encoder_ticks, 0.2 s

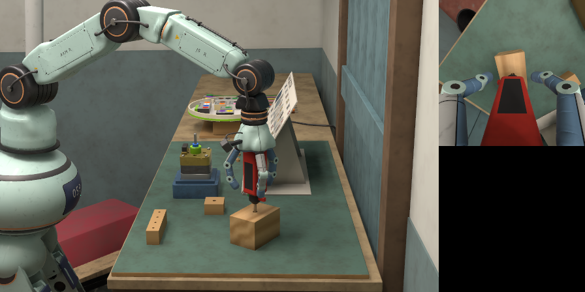R joints 24 51 60 2 64 -132, 589 -266 150, 0 0 -100, -29 96 0, 74, tips 0 -45 147, 39 22 147, -39 22 147. Torso joints 306. Base. Camera 611 -1722 693, -7 95 -29, 100 6 -2
2322,2623,2729,2074,2781,546,74,0,-45,147,39,22,147,-39,22,147,306,0,0,2048

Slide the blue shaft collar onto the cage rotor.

2322,2623,2729,2074,2781,546,65,0,-40,147,35,21,147,-35,20,147,306,0,0,2048
